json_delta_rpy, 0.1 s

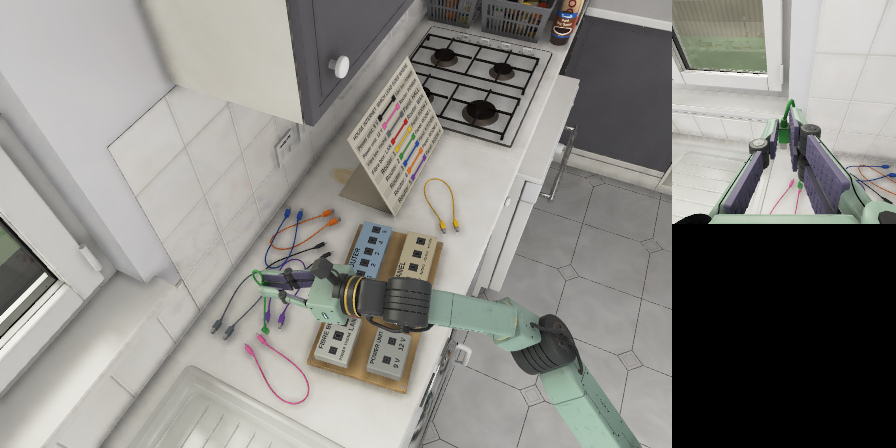R 965 -74 453, 96 0 -27, 0 -100 0, 12. Base. Camera 672 301 1197, 24 -57 -79, -94 -33 -6

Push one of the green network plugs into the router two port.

{"arm": {"grip": 0.00}}
